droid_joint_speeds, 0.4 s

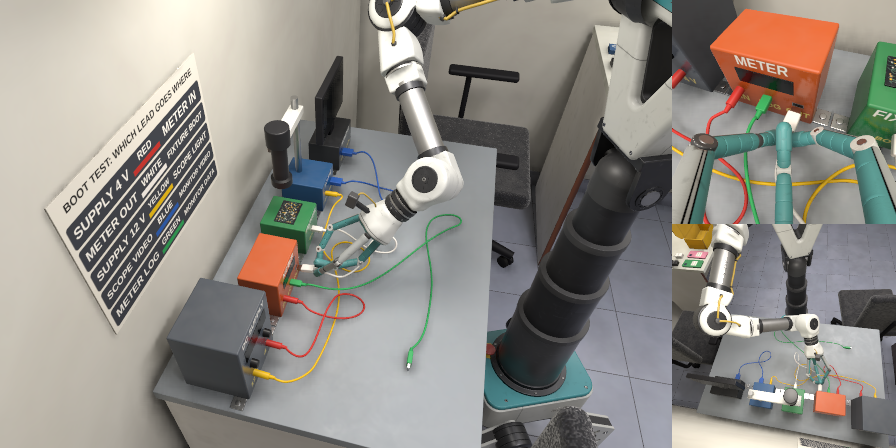R joints 68 30 -127 112 1 -74 -115, 550 -50 841, 71 2 -70, -38 -83 -41, 9, tips 0 -6 198, 4 5 195, 18 -10 179. Torso joints 470. Base. Camera 624 592 1635, -12 -69 -71, -99 16 0

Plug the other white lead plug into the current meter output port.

[0.01, 0.00, 0.00, -0.01, 0.03, 0.00, -0.02, 0.97, 0.000, 0.000, 0.000, 0.000, 0.000, 0.000, 0.000, 0.000, 0.000, 0.000, 0.000, 0.000, 0.000]
